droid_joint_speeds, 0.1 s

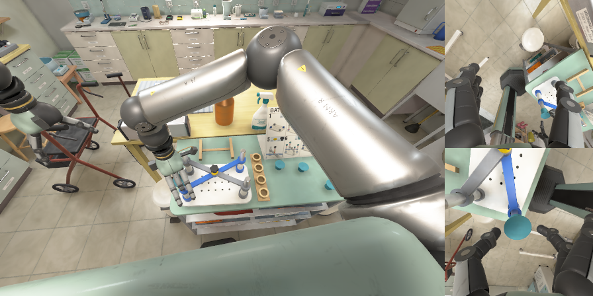R joints 104 -10 -109 91 -70 20 -8, 403 111 229, -10 -5 -99, -94 -32 11, 63, tips 0 -42 145, 23 103 129, 0 39 147, -23 102 130. L joints 136 55 -137 96 -81 24 -107, 516 429 365, -1 0 -100, 65 -76 -1, 126, tips 0 76 145, 23 -74 147, 0 -74 147, -23 -74 147. Torso joints 843. Base. Camera 128 -9 760, 59 -10 -80, -16 -99 0

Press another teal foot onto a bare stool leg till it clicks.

[0.13, 0.23, 0.09, 0.21, -0.08, 0.07, -0.03, 0.49, 0.000, 0.000, 0.000, 0.000, 0.000, 0.000, 0.000, 0.000, 0.000, 0.000, 0.000, 0.000, 0.00, -0.01, 0.00, 0.00, 0.00, 0.00, 0.00, 0.00, 0.000, 0.000, 0.000, 0.000, 0.000, 0.000, 0.000, 0.000, 0.000, 0.000, 0.000, 0.000, -0.001, 0.000, 0.000, 0.00]
